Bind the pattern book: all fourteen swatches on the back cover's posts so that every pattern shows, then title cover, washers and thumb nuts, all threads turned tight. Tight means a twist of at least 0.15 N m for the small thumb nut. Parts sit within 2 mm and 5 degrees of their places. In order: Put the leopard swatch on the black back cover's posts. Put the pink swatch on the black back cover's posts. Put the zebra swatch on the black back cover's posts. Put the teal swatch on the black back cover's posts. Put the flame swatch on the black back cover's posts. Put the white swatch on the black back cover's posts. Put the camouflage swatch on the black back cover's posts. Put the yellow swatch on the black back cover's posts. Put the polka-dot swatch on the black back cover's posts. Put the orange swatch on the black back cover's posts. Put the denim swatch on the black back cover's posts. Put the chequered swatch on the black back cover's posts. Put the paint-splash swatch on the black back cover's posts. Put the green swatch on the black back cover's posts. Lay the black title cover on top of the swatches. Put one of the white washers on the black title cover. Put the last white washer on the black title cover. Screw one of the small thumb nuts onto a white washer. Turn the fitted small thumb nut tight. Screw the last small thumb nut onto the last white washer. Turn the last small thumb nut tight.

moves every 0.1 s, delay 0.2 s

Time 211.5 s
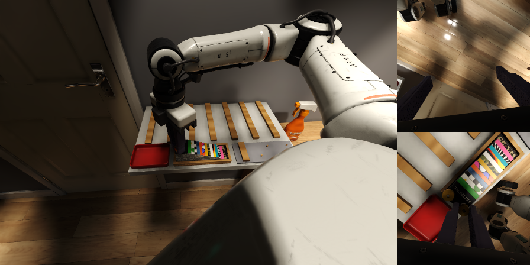C546 R485600326500600500553500415020e558529342 L399556254500600500424500435128e390502181 E460546

hold
R500500500500500500510
R500500500500500500508
hold
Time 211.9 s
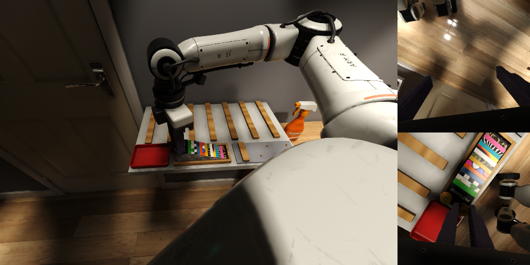C546 R485600326500600500550500413020e558529342 L399556254500600500424500435128e390502181 E460546

hold
R500500500500498500500
R500500500500480500500
R500500500500460500500e500498500
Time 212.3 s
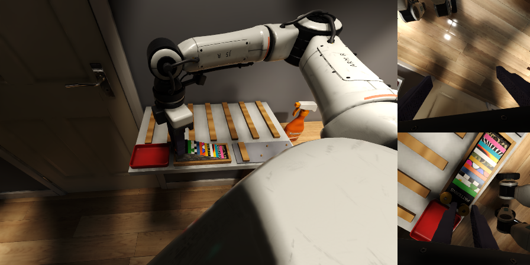C546 R485600326500600500551500414028e558529342 L399556254500600500424500435128e390502181 E460546

R500500500500451500500
R500500500500450500500
R500501500500449500500
R500500500500449501500
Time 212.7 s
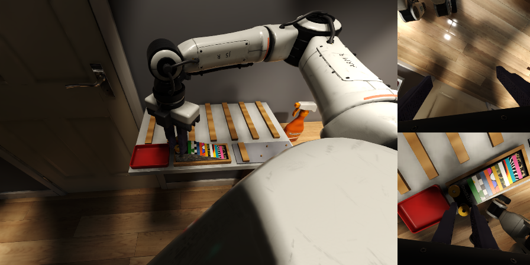C546 R485600326500600500594500466028e558530342 L399557254500600500424500435128e390502181 E460546

R501500500500449500500
R500500501500449500500e500499500
R499500500500450500500
R500500500500450500500
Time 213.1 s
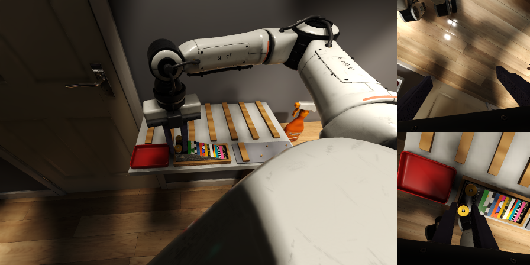C546 R485601326500600500586500551028e558531342 L399557254500600500424500435128e390502181 E460546

R500500500500449500500
R500500500500449500500
R500500500500449500500
R500500500500449500500e501500500
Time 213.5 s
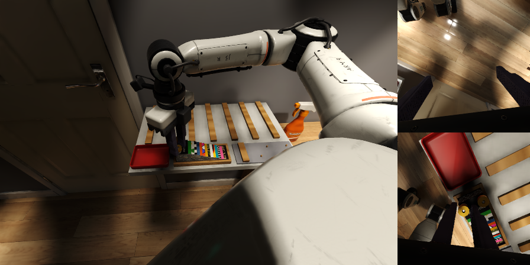C546 R485601326500600500534500594028e558533342 L399557254500600500424500435128e390502181 E460546

R500500500500450500500
R500500500500450500500
R500500500500449500500
R500500500500449500500e501500500
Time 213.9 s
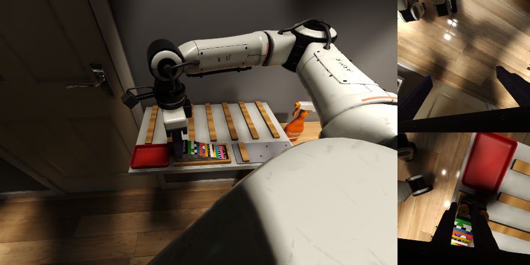C546 R485600326500600500458500591028e558533342 L399557254500600500424500435128e390502181 E460546

R500500500500449500500
R500500500500449500500
R500500500500449499500
R500500500500450499500e498498500
